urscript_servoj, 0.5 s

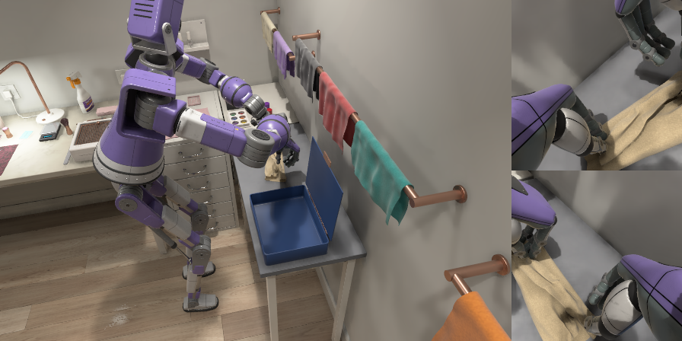R joints 90 23 -98 89 54 -61 64, 469 0 799, -34 0 -94, 91 25 -33, 18, tips 15 30 124, 21 63 126, 4 64 126, -13 64 122. L joints 61 46 -72 102 29 -57 54, 466 149 764, -13 -1 -99, -98 17 13, 0, tips 14 -39 126, 21 -52 126, 4 -49 125, -13 -47 122. Torso joints 460. Base. Camera 232 -1137 1757, 8 75 -65, 99 -16 -6
servoj([1.5663, 0.4031, -1.7106, 1.5579, 0.9478, -1.0607, 1.1110]) # right
rq_move(206) # right
set_thumb([0.015, 0.030, 0.124]) # right
set_index([0.021, 0.063, 0.126]) # right
set_middle([0.004, 0.064, 0.126]) # right
set_ring([-0.013, 0.064, 0.122]) # right
servoj([1.0732, 0.7990, -1.2494, 1.7820, 0.5038, -0.9953, 0.9510]) # left
rq_move(255) # left
set_thumb([0.014, -0.039, 0.126]) # left
set_index([0.021, -0.052, 0.126]) # left
set_middle([0.004, -0.049, 0.125]) # left
set_ring([-0.013, -0.047, 0.122]) # left
set_torso([0.460])
set_base([0.000, 0.000, 0.0000])

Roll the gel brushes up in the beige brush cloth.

rq_move(207) # right
set_thumb([0.015, 0.029, 0.124]) # right
set_middle([0.004, 0.065, 0.125]) # right
servoj([1.0681, 0.8171, -1.2498, 1.8079, 0.4933, -0.9891, 0.9459]) # left
set_thumb([0.015, -0.049, 0.123]) # left
set_index([0.020, -0.045, 0.124]) # left
set_middle([0.004, -0.047, 0.125]) # left
